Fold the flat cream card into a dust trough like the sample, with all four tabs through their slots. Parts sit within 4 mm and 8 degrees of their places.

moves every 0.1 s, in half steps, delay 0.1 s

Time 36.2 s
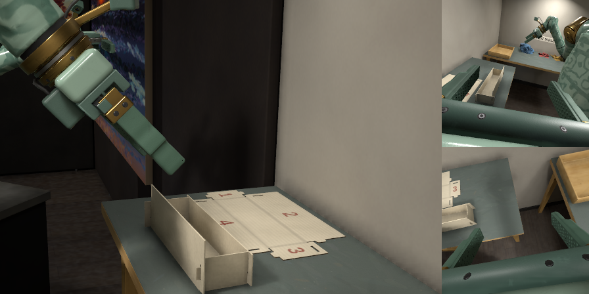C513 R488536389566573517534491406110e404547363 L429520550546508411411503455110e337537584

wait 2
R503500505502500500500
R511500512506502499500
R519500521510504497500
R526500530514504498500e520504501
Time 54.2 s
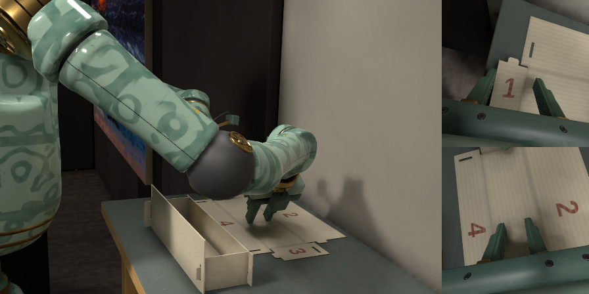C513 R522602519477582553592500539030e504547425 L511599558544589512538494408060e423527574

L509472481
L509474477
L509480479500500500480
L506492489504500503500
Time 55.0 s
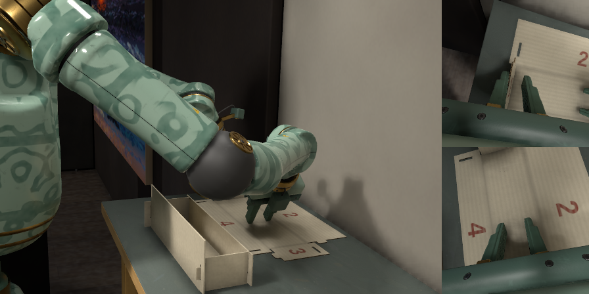C513 R522602519477581553592500539030e504547425 L513597554542589517538500407014e426525571

L500530500
L502520500
L502510500
hold
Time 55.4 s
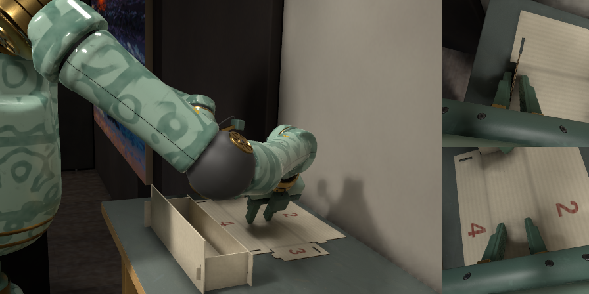C513 R522602519477581553592500539030e504547425 L513602554542589517538500407014e427528569

hold
L500500500500500500486
hold
hold
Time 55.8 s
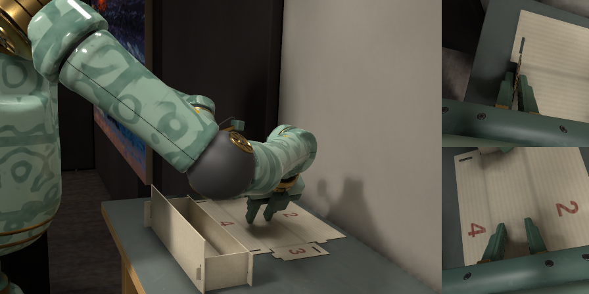C513 R522602519477581553592500539030e504547425 L513602554542589517538500407001e426528569

hold
R500508500498500500529
R505484509498500502500
R511462522497500506540 L500500500
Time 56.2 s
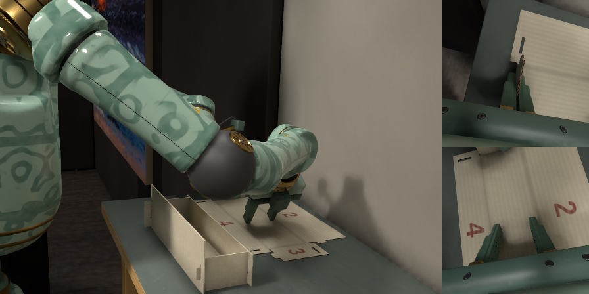C513 R522601520477582553592501539059e505547426 L513602554542589517538500407001e426528569

R525458540497500504529 L490496497502500500500
R533476553497500504516 L481490491504500501500
R539492558497500506500 L477492491
R537506554497500506500 L477498491
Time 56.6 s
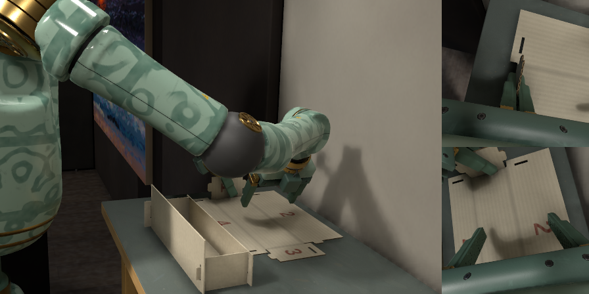C513 R529595530473582551592506539100e508541440 L510601552542589518538501407001e425527571

R525518538 L485500494
R510524517
R503518505
hold
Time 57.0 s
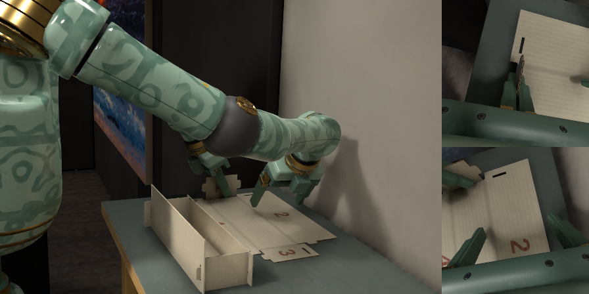C513 R533600536472582550592507539100e506540451 L508601552542589518538502407001e424527572

hold
hold
R498508498
R496514497
R487510494
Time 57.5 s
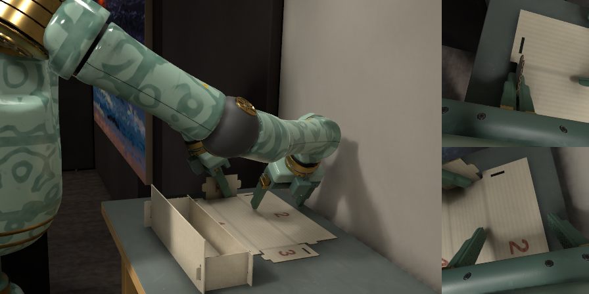C513 R533601536472582550592507539100e506540451 L508601552542589518538501407001e424527572

R479504491
R485498492
R490492497
R492490499
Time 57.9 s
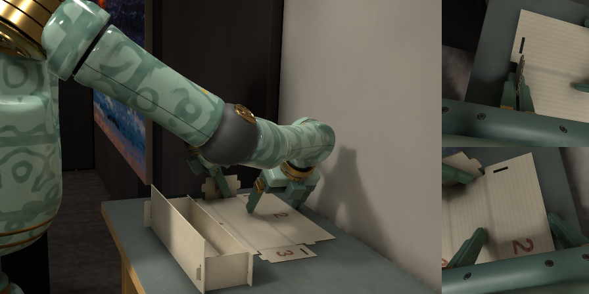C513 R530601534473582551592506539101e506542447 L508601551541589518537502407001e424527573

R492486501
R490476499
R486466498
R480460497e504500482
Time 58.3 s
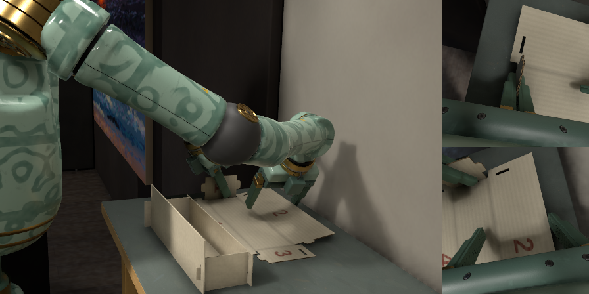C513 R530598534473582551592506538101e507541445 L508601552541589518537502407001e424527573

R472456496
R465456493
R457460490
R451468487
